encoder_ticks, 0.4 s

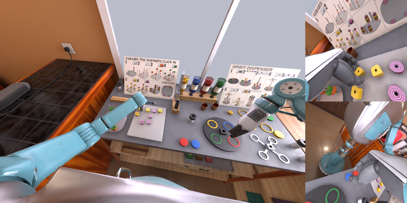R joints 42 59 -35 100 106 -105 -90, 347 -313 202, 0 0 -100, -59 81 0, 10, tips 15 29 124, 16 65 125, 6 44 74. L joints 37 15 -46 79 0 -79 67, 549 167 37, 0 0 -100, -90 -44 1, 34, tips 15 -22 124, 21 -71 126, 4 -71 125. Torso joints 427. Base. Head 9 49. Camera 111 12 621, 65 10 -75, 15 -99 0
2528,2717,1649,3189,3250,854,1025,10,15,29,124,16,65,125,6,44,74,2474,2219,1526,2942,2053,1148,2812,34,15,-22,124,21,-71,126,4,-71,125,427,0,0,2048,2145,2602

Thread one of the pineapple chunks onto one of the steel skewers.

2528,2717,1649,3189,3250,854,1025,10,14,29,125,15,65,126,6,44,74,2469,2215,1523,2922,2048,1171,2813,19,15,-28,124,21,-61,126,4,-62,125,427,0,0,2048,2146,2602
